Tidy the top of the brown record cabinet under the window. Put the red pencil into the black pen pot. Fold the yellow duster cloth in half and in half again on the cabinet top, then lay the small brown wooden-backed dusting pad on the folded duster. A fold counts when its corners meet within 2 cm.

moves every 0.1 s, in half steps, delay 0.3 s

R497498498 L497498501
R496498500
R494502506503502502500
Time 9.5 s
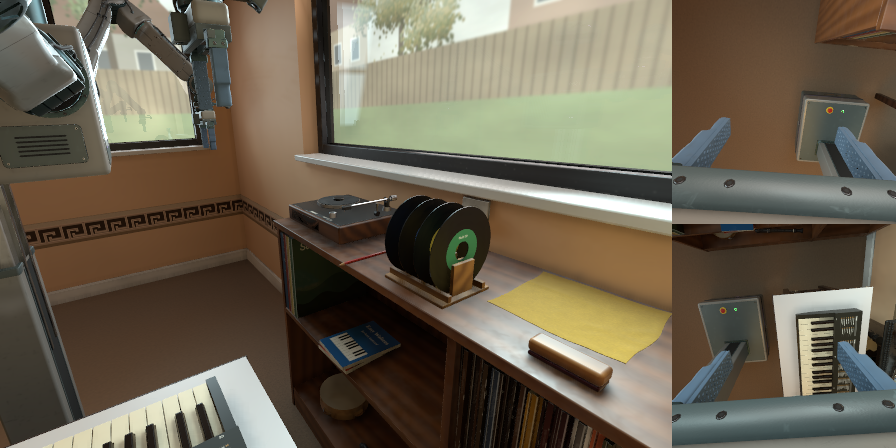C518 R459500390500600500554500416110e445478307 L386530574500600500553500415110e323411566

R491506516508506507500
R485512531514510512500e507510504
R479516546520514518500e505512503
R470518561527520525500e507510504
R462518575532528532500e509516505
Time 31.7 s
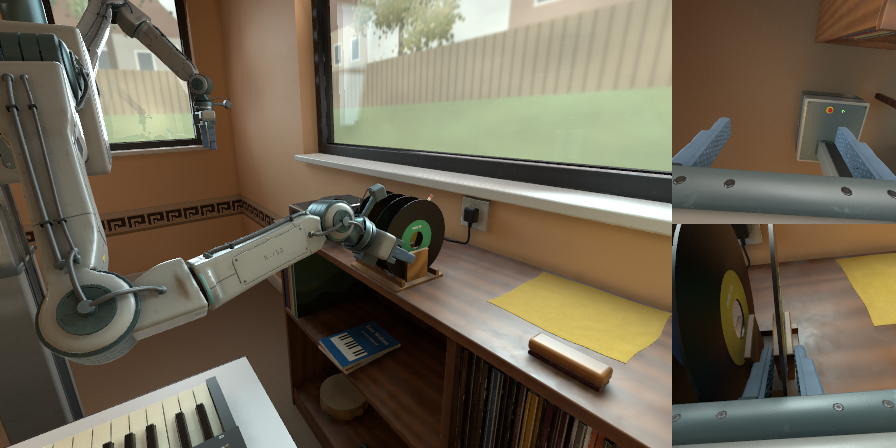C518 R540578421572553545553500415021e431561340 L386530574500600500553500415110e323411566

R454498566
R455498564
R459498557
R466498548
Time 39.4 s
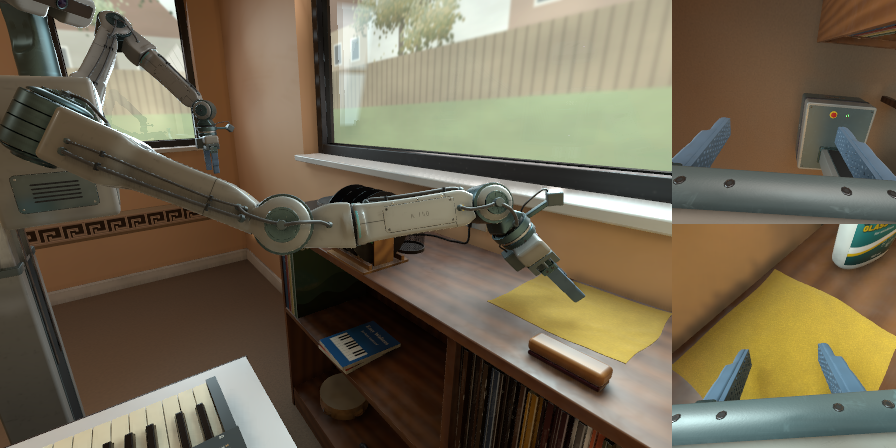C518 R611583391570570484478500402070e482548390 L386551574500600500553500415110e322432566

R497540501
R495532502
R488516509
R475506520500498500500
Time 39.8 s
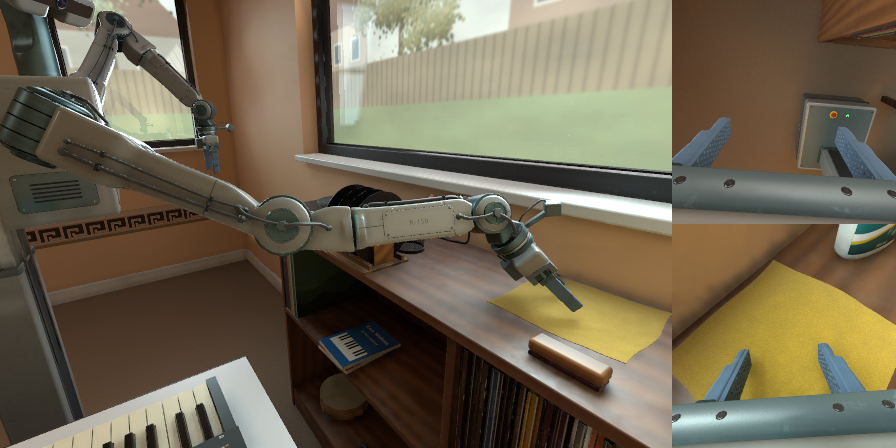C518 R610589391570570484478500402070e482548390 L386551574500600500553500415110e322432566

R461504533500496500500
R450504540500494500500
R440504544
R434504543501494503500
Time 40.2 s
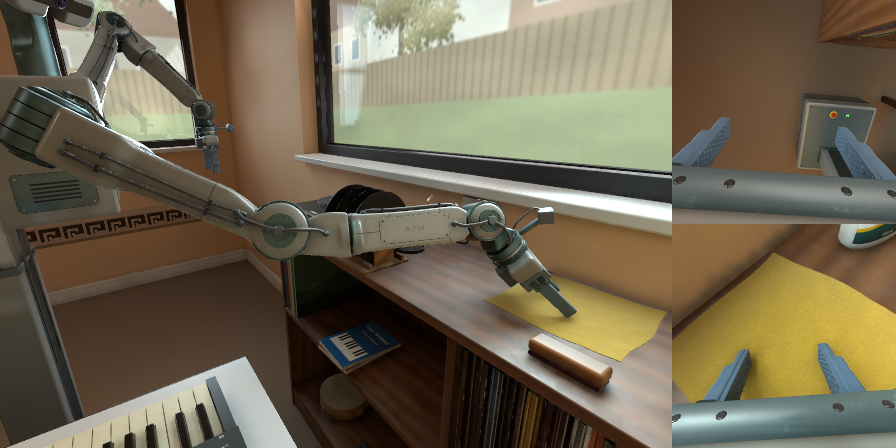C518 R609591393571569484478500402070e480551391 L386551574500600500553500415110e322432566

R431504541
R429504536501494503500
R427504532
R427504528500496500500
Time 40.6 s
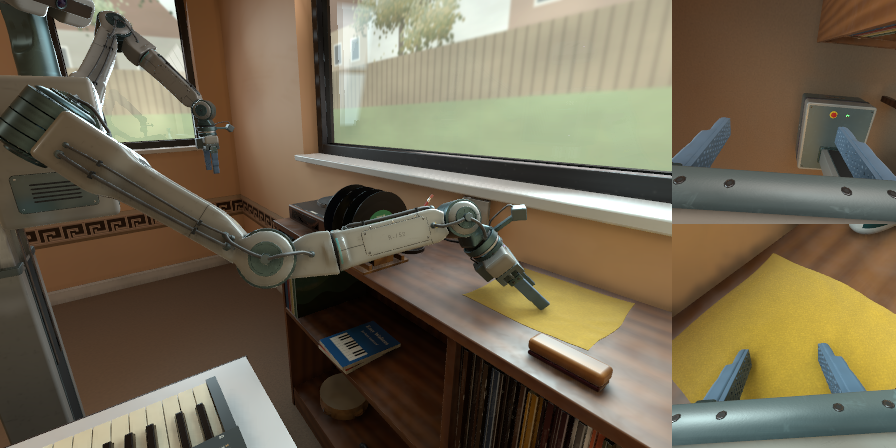C518 R600591400571569486481500402070e474562388 L386551574500600500553500415110e322432566

R433504524499496502500
R445504520
R464504512501498503500
R480502507
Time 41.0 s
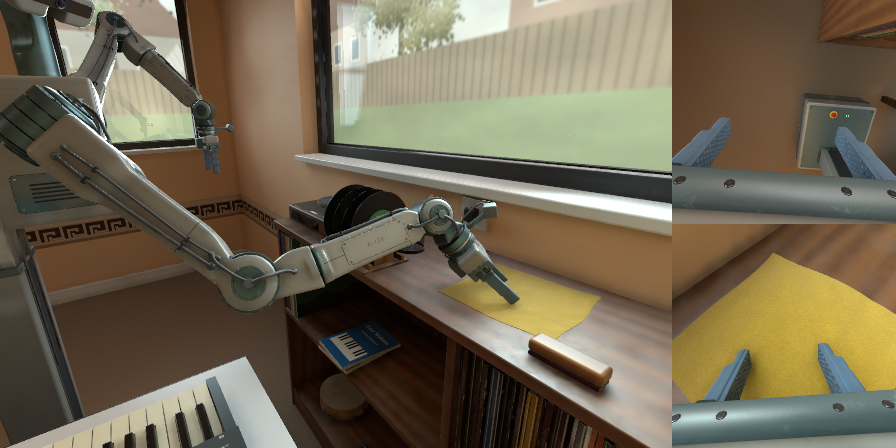C518 R589591405572569488483500401070e466572384 L386551574500600500553500415110e322432566

R490488501
R497474496501496503500
R509462473497476510500
R522460446495454518460
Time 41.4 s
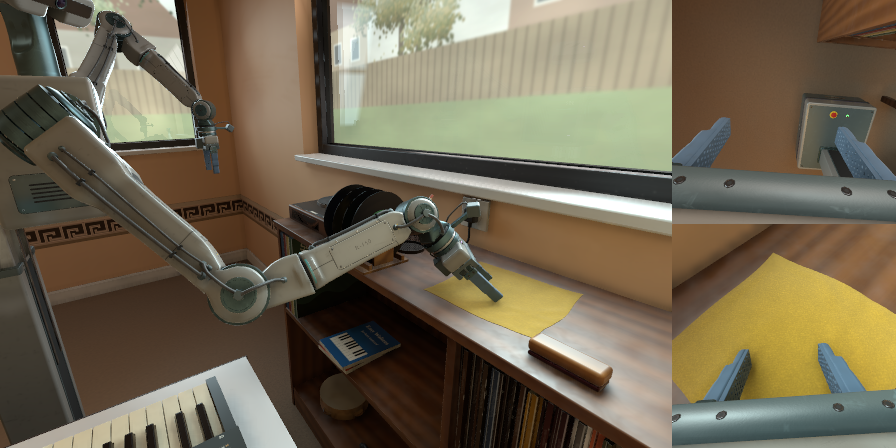C518 R583591407572569489484500401070e462576381 L386551574500600500553500415110e322432566

R532470415493430528460
R538482400492416535460
R539488394492414535500
R535492401493416533500
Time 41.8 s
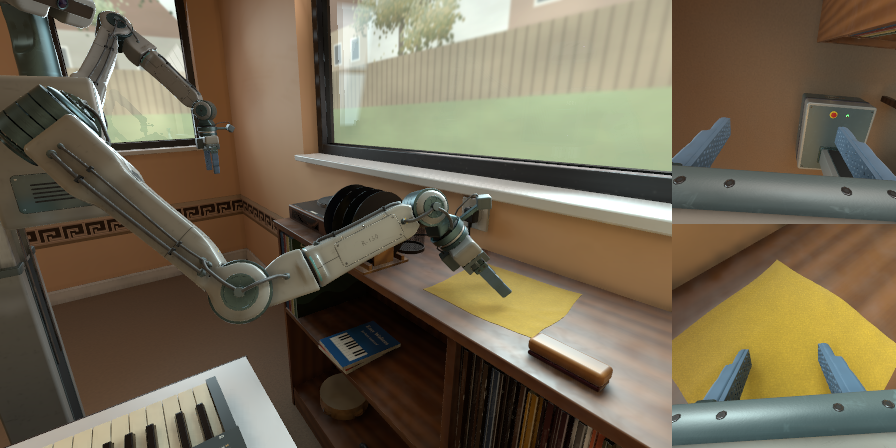C518 R585587402568573497499497400070e464573377 L386551574500600500553500415110e322432566

R526492421495432525467
R515492444496450519500
R503494470497470510500
hold
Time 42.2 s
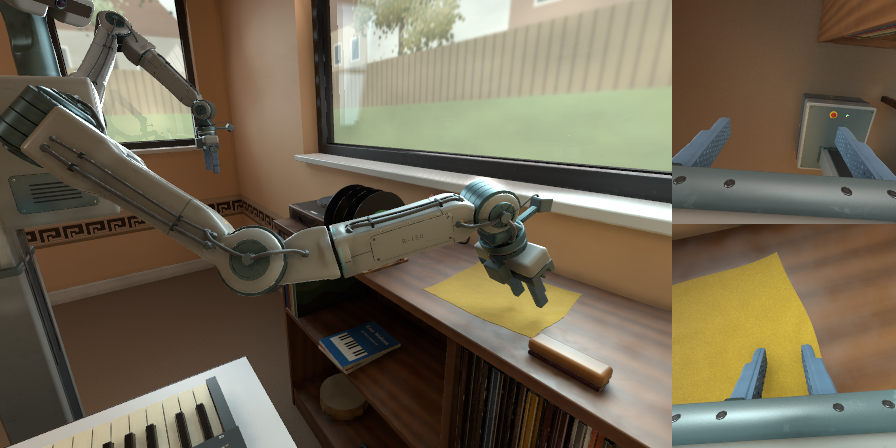C518 R592586386548585521545497410030e474556368 L386551574500600500553500415110e322432566

R497496494
hold
hold
hold
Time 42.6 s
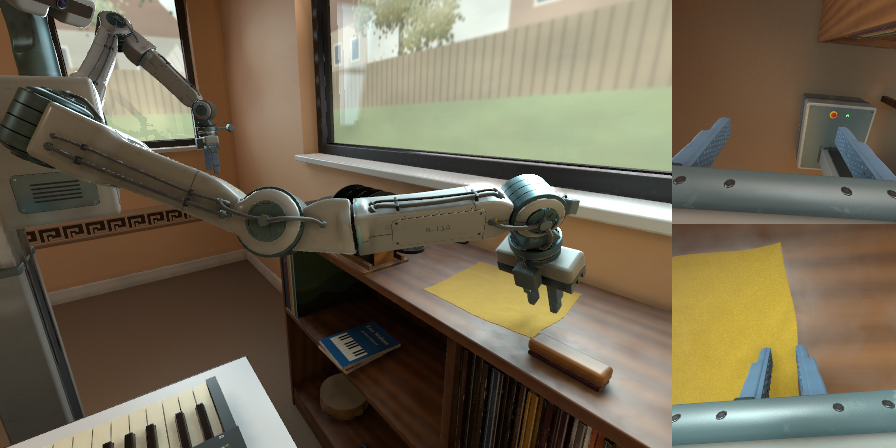C518 R593585380538588528559500420024e482542371 L386551574500600500553500415110e322432566

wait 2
R495506497500498500500
R492516493502496501500
R491528492502494501500
R492532493
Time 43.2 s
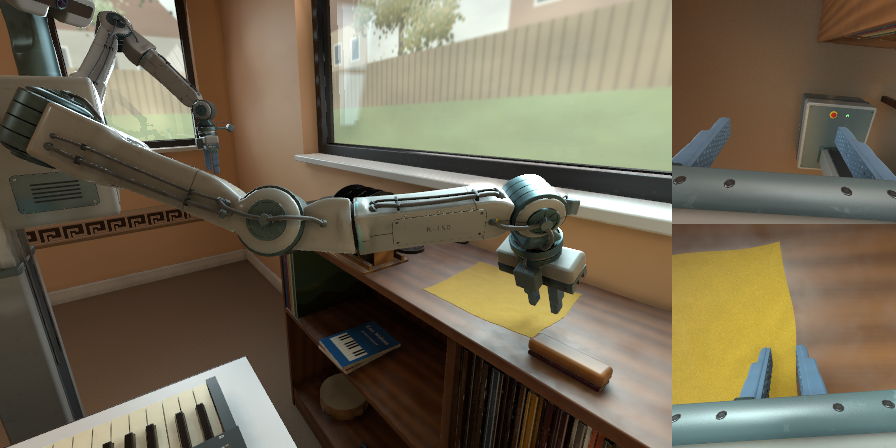C518 R594585380538588528560499420024e482541371 L386551574500600500553500415110e322432566

R494530494500496500500
R495524497
hold
R496504500
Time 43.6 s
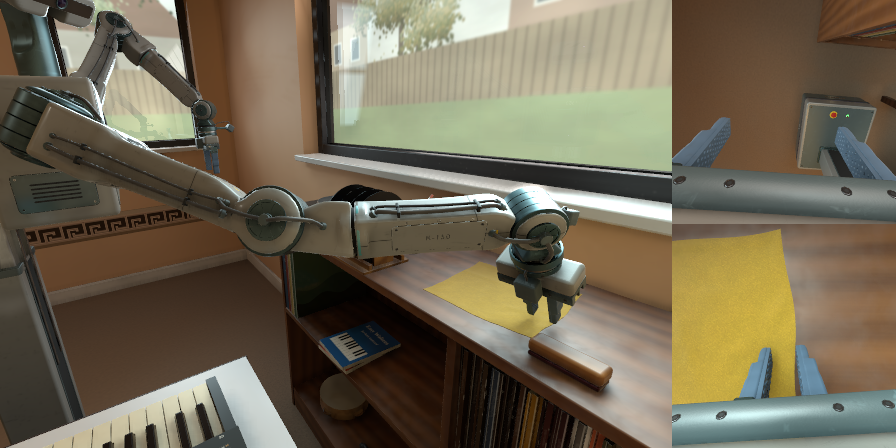C518 R593590379537588529562500421024e482541371 L386551574500600500553500415110e322432566

hold
hold
R497504501499500502476
hold
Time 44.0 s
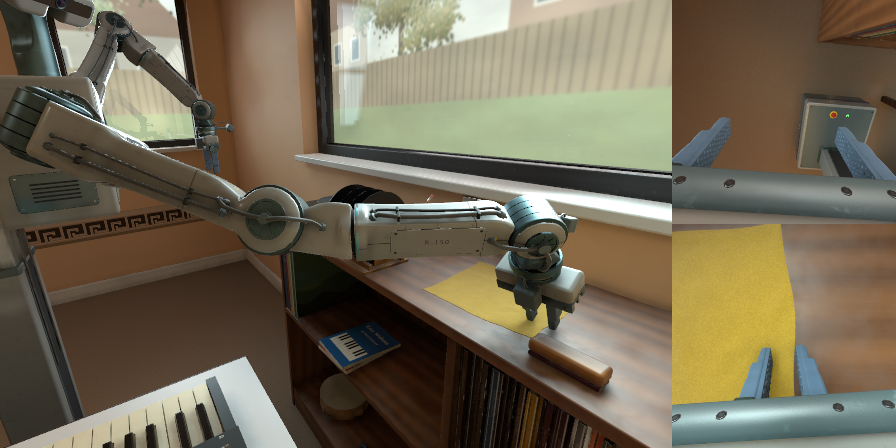C518 R593592379537588530562500422024e482541371 L386551574500600500553500415110e322432566

hold
hold
hold
hold
hold
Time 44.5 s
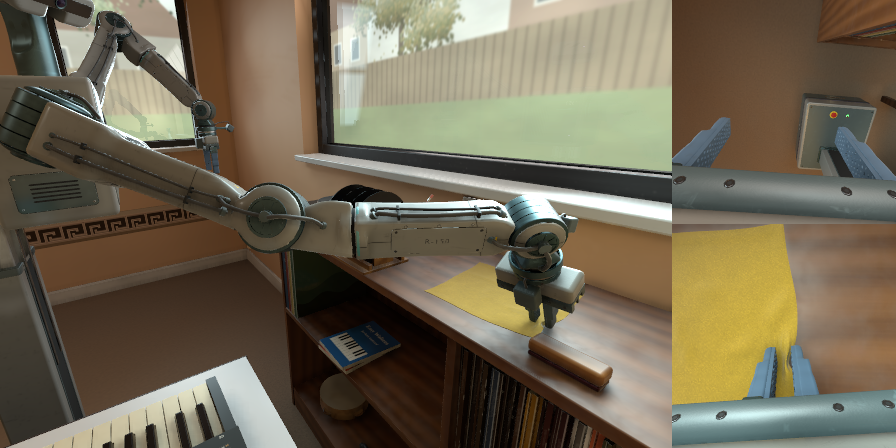C518 R593592379537588530562500422004e482540372 L386551574500600500553500415110e322432566

hold
R493490505
R485474510498500499500
R473450524
R461428537
R449418549499500497500
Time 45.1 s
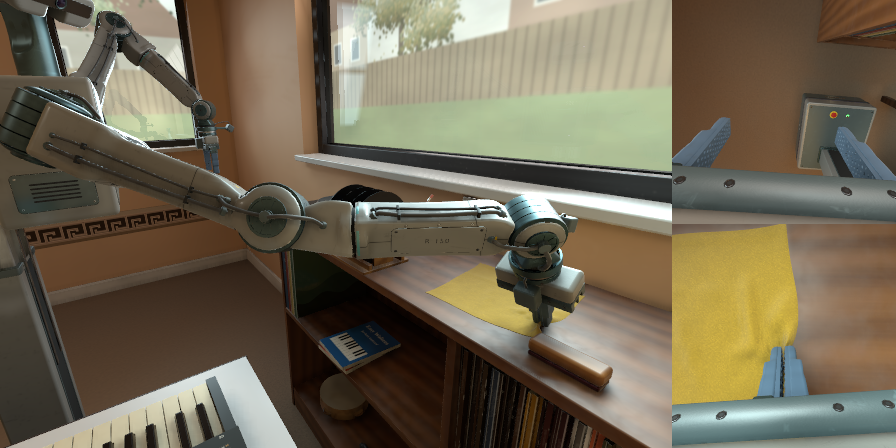C518 R593592379537588529562500422002e482541371 L386551574500600500553500415110e322432566

R443418557
R437424563500500500500
R437432563
R446444555
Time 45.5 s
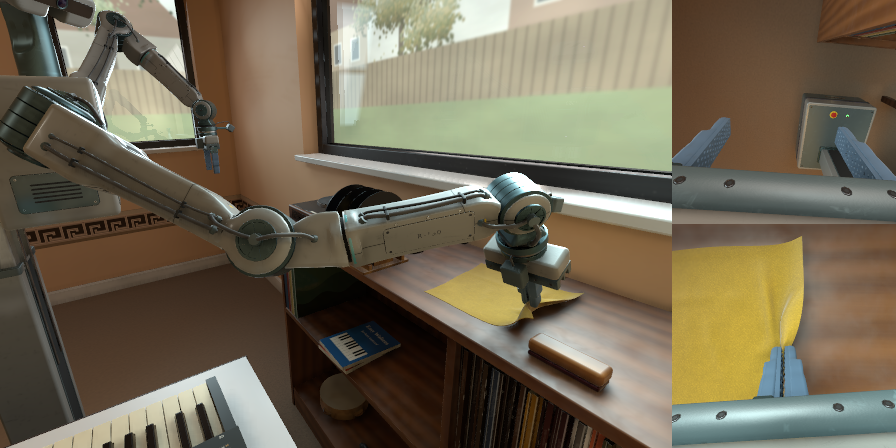C518 R588583384537588528562499422002e478549367 L386551574500600500553500415110e322432566

R458460543
R474474526
hold
hold
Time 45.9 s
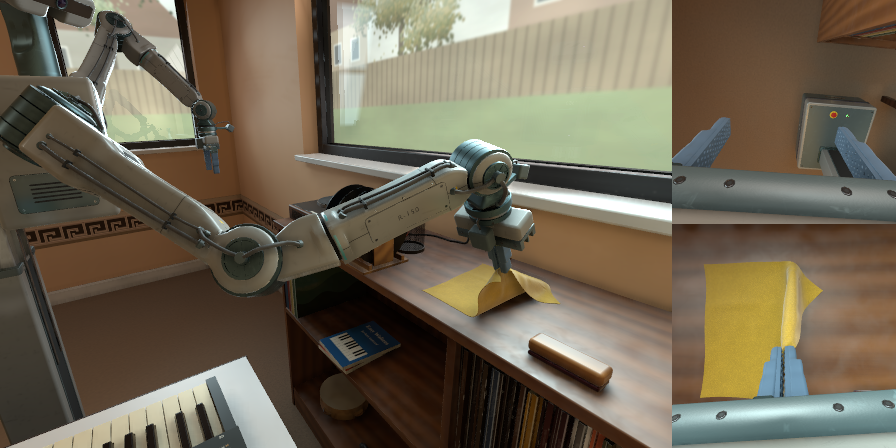C518 R578572393538588528562498422002e474554363 L386551574500600500553500415110e322432566

hold
hold
hold
hold
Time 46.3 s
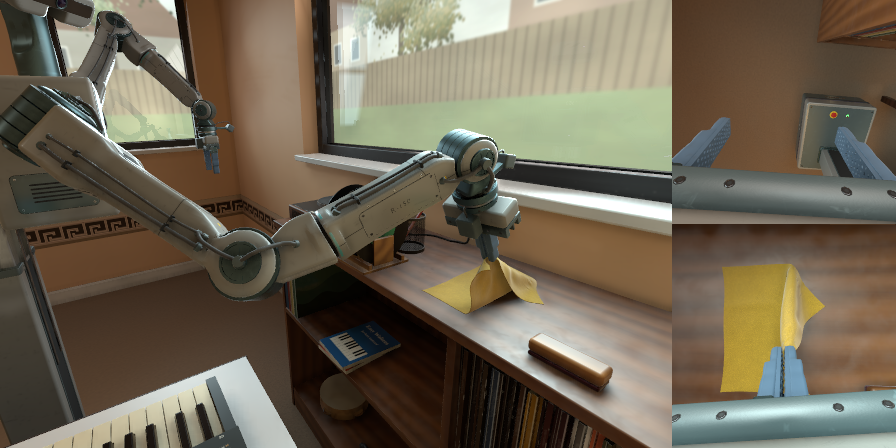C518 R575569397537588528562499422002e473555363 L386551574500600500553500415110e322432566

R487500507
R476506514500502500500
R458516529
R445526540502504501500
R442540550
R445552552502504501500
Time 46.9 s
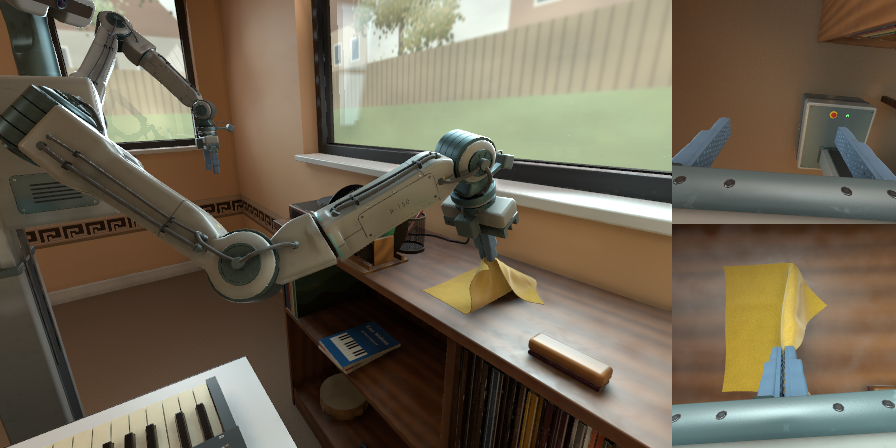C518 R574570398537588528562499422002e472556363 L386551574500600500553500415110e322432566

R453564551502504501500
R461568545502504501500
R471562534
R480546523502502501500
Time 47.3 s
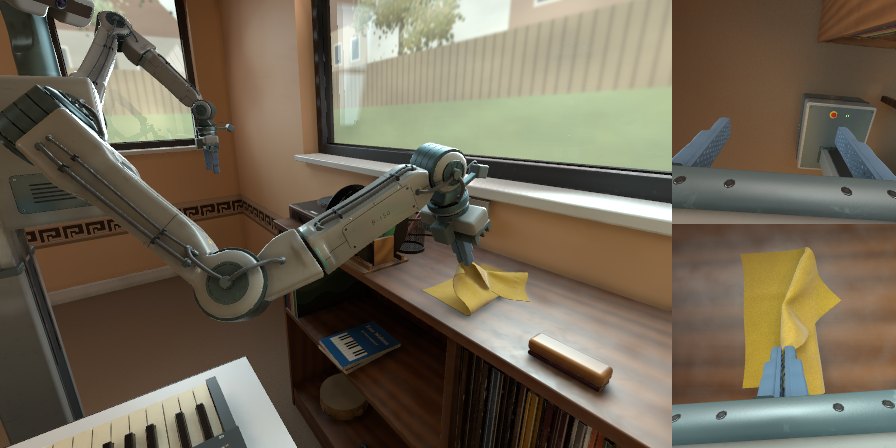C518 R566576405538588528560499420002e467563361 L386551574500600500553500415110e322432566

R489526512502502501500
hold
hold
hold
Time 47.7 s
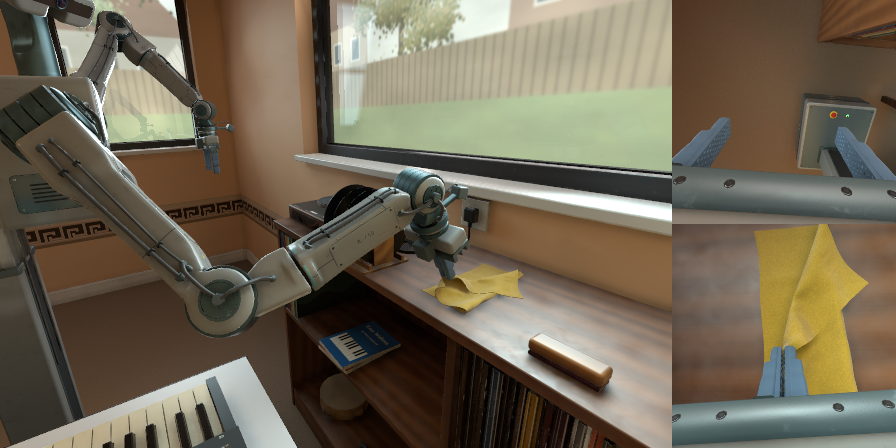C518 R561586411538588528559500419002e462570362 L386551574500600500553500415110e322432566

hold
R497498501489500491500
R497498501476500482500
R496498503458500469500
R496498503447502463500
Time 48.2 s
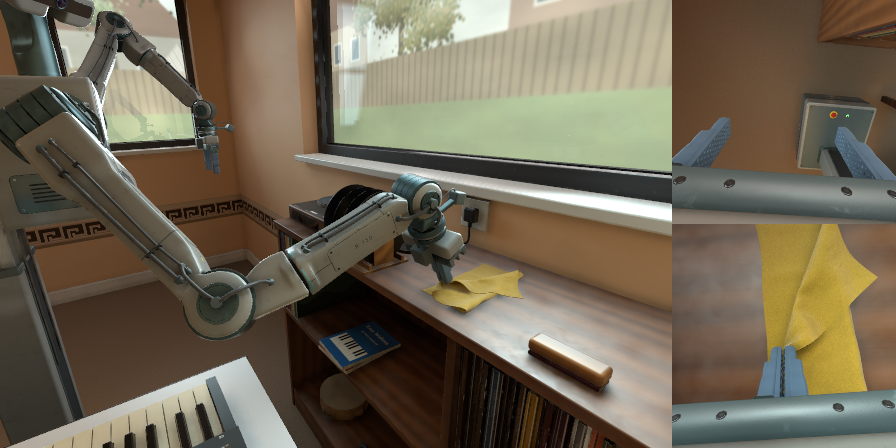C518 R560588412537588528558501419002e462571363 L386551574500600500553500415110e322432566

R496498503447502463500
R496496503454502467500
R497494501471500479500
R498496499484500488500
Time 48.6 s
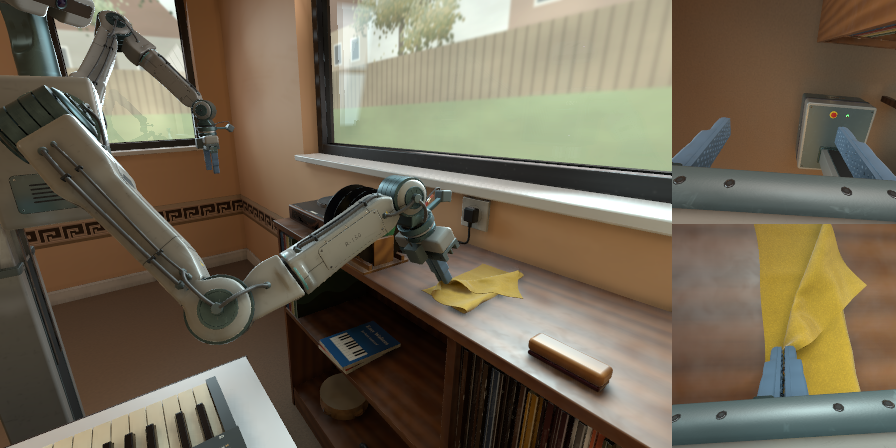C518 R560588412549586512557479421002e459575367 L386551574500600500553500415110e322432566

hold
R498498499
hold
hold
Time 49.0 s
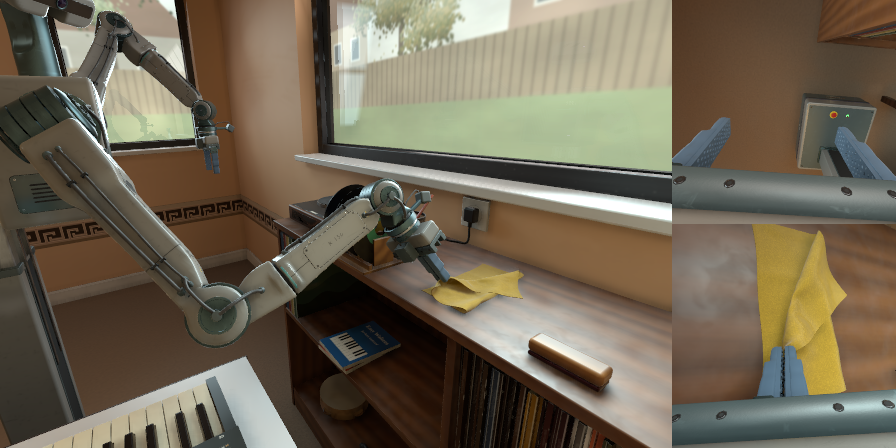C518 R560588412561579495552456427002e455581374 L386551574500600500553500415110e322432566

R498496499500500500538
hold
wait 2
R498498499
hold
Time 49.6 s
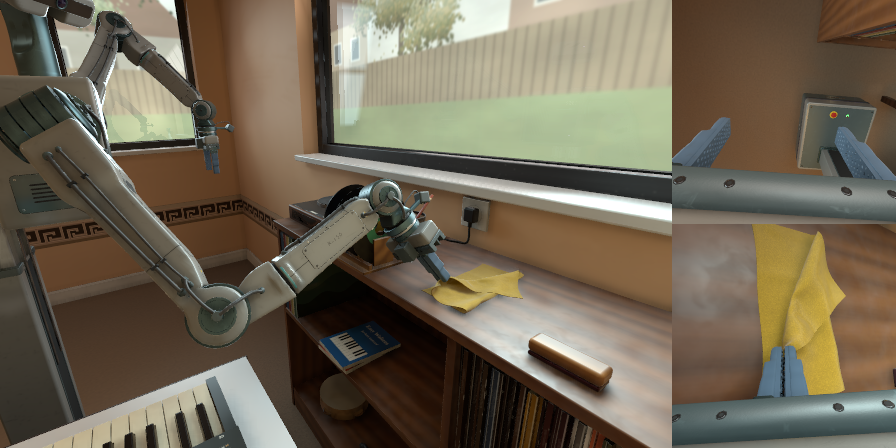C518 R560588412561579494552455427002e455581374 L386551574500600500553500415110e322432566

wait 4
R498490499
R498478499
R504458497503502499500
R516440495506506501500
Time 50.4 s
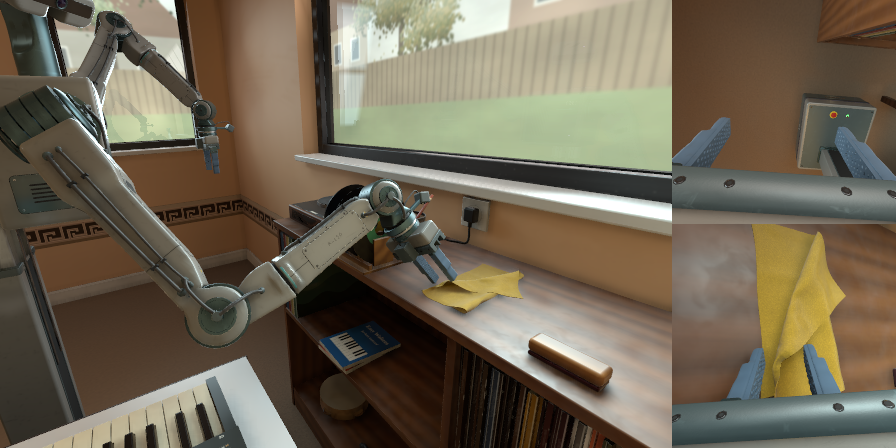C518 R560588412561579494552455427040e455581374 L386551574500600500553500415110e322432566

R544442488518516505484
R582460480530528512500
R613484470543540517500
R634502466552546522500
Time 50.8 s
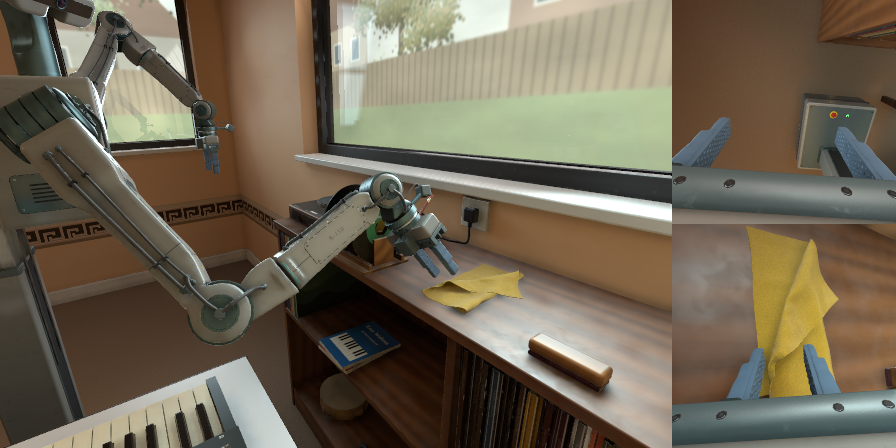C518 R561583412561579495551455426040e457580374 L386551574500600500553500415110e322432566

R631514464554546522500
R619522468553542521500
R593522474544536516500
R565518482533526511500
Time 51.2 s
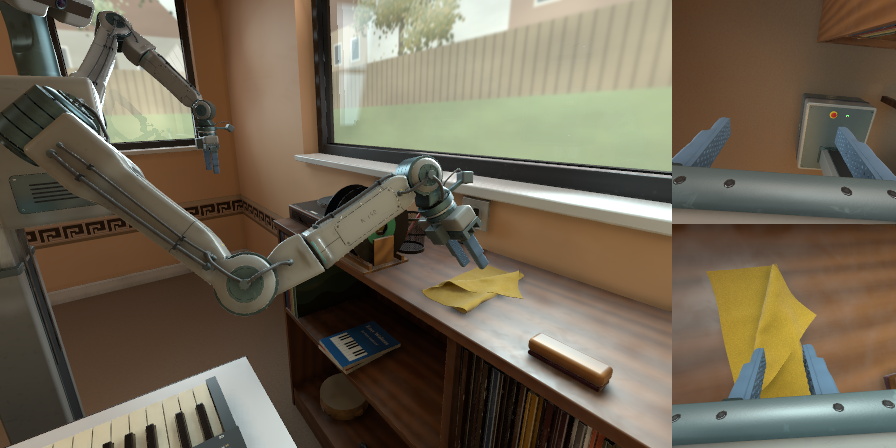C518 R577579408553584500539476411028e469567379 L386551574500600500553500415110e322432566

R536512488522516506500
hold
R504500497504504500500
hold
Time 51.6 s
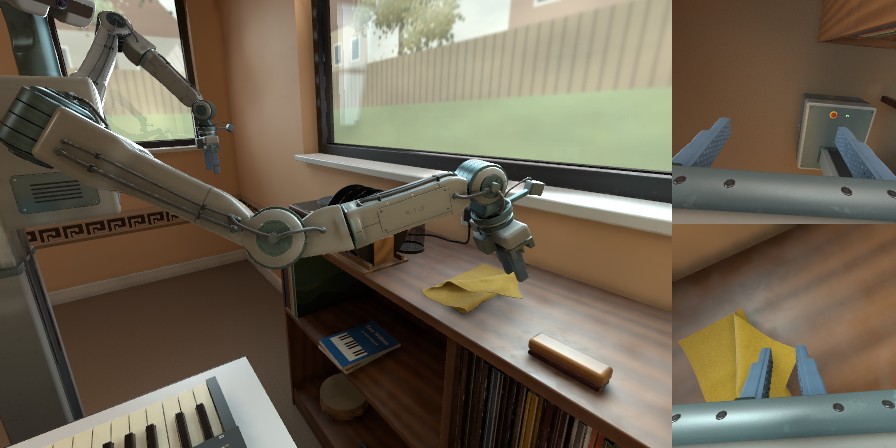C518 R593583404546588511522501402024e480550385 L386551574500600500553500415110e322432566

hold
hold
R498510499
R497522496
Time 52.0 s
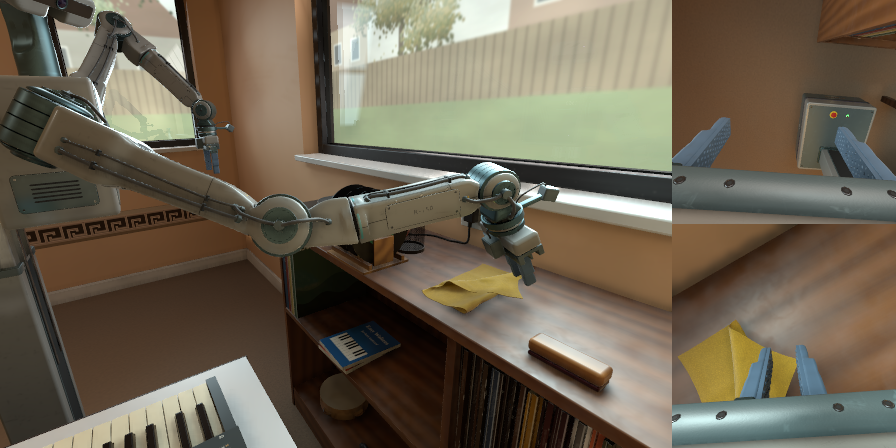C518 R596584403545588515516509402024e482547386 L386551574500600500553500415110e322432566

R497536494
R497540494
R497536494
R497528496
